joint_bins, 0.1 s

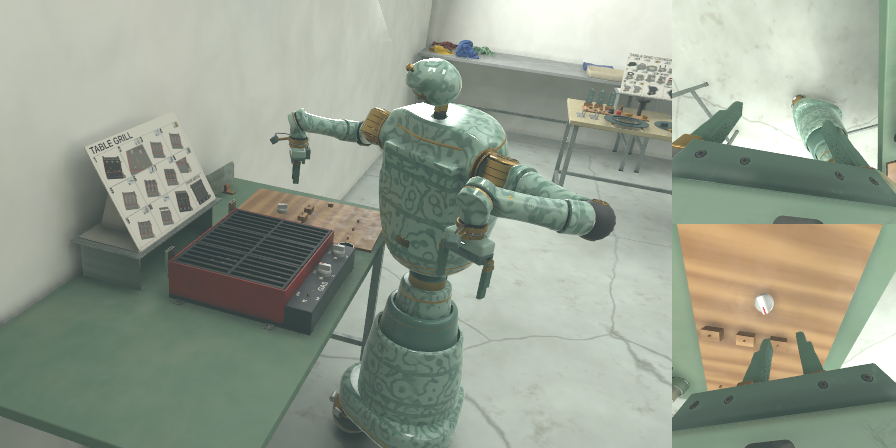R joints 129 135 -112 131 122 -131 78, 186 -519 130, 0 0 -100, -52 -85 0, 34. L joints 111 83 -93 119 137 -121 79, 386 400 234, 1 0 -100, 1 -100 0, 110. Torso joints 306. Base. Camera 1443 1142 925, -60 -68 -42, -77 63 10

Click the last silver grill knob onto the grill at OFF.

128 128 128 128 128 128 128 78 128 128 128 128 128 128 128 255 128 133 124 131
